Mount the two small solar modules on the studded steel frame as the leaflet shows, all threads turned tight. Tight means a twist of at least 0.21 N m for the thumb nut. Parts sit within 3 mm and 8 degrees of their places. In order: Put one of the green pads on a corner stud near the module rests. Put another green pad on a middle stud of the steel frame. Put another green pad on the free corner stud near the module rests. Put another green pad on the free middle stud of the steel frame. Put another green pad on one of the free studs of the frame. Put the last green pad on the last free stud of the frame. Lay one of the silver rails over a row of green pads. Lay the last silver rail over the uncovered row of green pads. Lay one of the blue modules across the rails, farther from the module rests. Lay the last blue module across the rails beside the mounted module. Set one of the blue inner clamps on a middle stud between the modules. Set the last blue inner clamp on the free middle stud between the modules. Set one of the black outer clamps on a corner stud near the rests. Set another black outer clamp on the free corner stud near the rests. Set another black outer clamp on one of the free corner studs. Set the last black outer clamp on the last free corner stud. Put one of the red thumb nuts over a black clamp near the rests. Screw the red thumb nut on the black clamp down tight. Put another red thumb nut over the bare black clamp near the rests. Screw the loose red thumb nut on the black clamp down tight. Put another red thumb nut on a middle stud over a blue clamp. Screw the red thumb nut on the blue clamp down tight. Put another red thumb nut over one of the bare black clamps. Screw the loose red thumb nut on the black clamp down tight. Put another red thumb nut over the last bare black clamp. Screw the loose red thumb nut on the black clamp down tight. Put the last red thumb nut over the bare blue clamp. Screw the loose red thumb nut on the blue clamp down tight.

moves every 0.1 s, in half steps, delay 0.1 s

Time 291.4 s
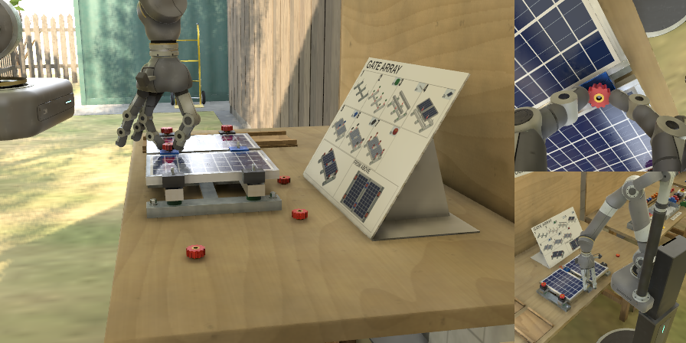C515 R453563566500600500414500551022t500475676i530599674m500520677r470602674e410412533

R500502500500602500500i500496502r500498501
R500500500500602500500
R500500500500604500500
R500500500500602500500
R500500500500602500500
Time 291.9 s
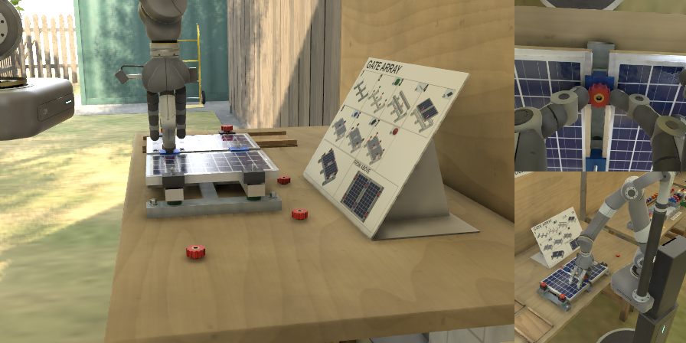C515 R453563566500600500496500600022t500475676i530595676m500520678r470599675e408411536

R500500500502602500500
R500500498500602500500
R500500500500602500500e488500519
R498500500500602500500
R498500500500604500500
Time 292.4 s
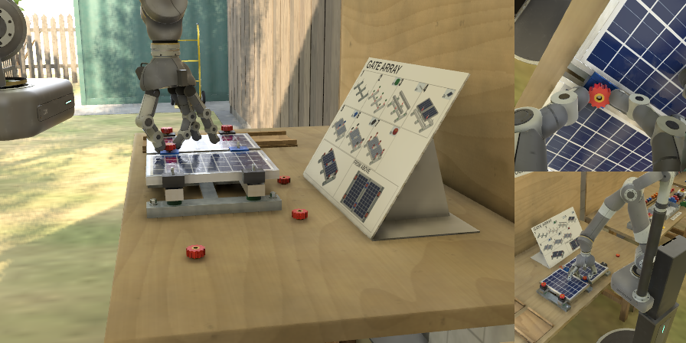C515 R454563566500600500581500558021t500475676i530595677m500520678r470599675e406412540

R500500498500606500500
R500500498500606500500
R498500500500606500500
R498500500500608500500
R498500500500608500500
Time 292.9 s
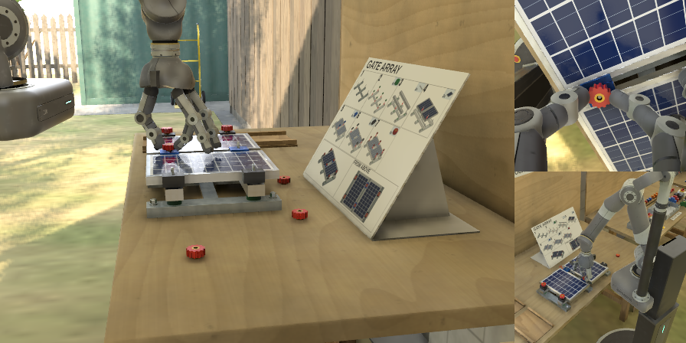C515 R454563566500600500592500461021t500476676i530595677m500520678r470599675e404412543

R498500500500608500500
R498500500500606500500
R498500500500606500500
R498500500500608500500
R498500500500608500500
